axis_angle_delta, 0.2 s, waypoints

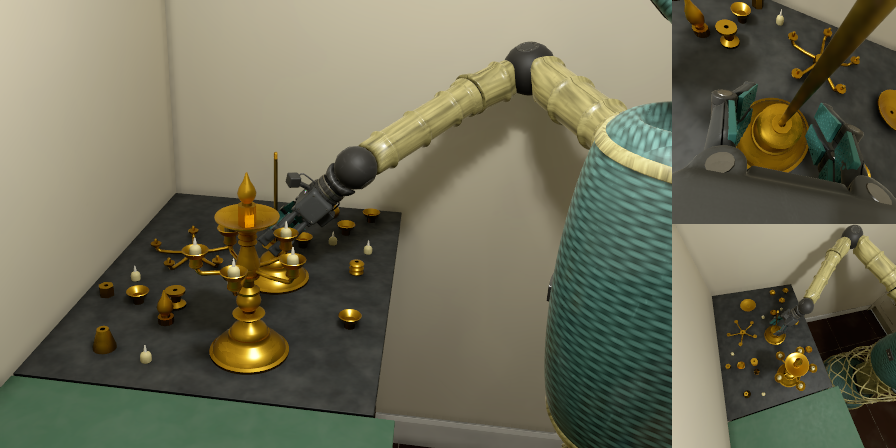R 792 -183 102, 67 25 -70, 35 -94 -1, 72. Camera 98 1031 772, 38 -83 -42, -90 -43 3

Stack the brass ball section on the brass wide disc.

position: -1.1 -0.5 0.8; rotation: 0.03 0.01 -1.00 1.0
